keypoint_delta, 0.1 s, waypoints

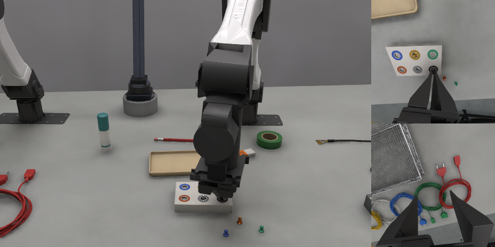R -434 358 627, 4 100 7, 100 -3 -4, 75. L 69 439 575, -2 100 -6, 97 0 -25, 6. Camera 474, 0 45 89, 100 0 0

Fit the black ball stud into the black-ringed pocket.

R500500500 L499502499497500501506500499
